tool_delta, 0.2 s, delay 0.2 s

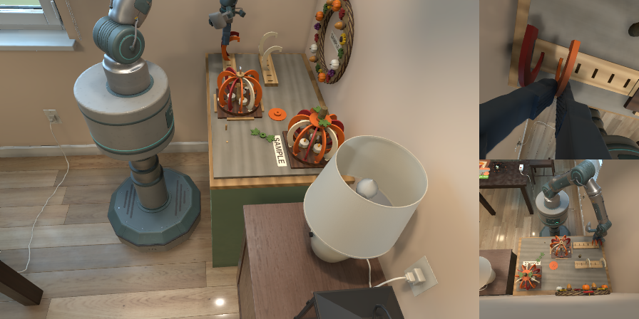R -19 797 1372, -4 100 0, 9 0 -100, 5. Base. Camera 1755, 5 77 63, 100 -6 0

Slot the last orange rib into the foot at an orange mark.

R499501463500500501495
